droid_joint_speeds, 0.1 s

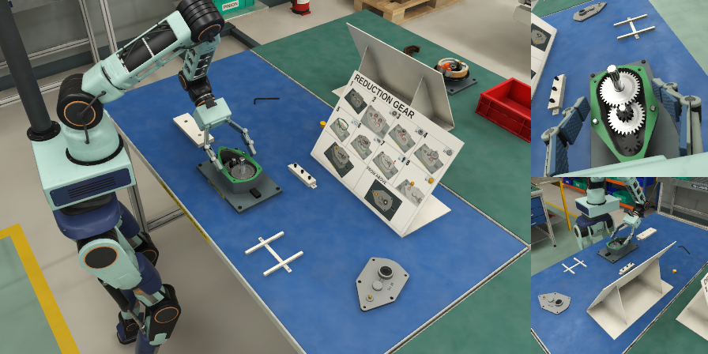R joints 15 57 43 126 -87 89 -4, 400 -75 81, 12 -80 -58, -99 -15 0, 104. Torso joints 427. Base. Camera -28 -1157 1057, 32 67 -67, 90 -45 -1

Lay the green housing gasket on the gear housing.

[-0.01, 0.03, -0.02, -0.01, -0.02, -0.01, 0.02, 0.27, 0.000, 0.000, 0.000, 0.00]
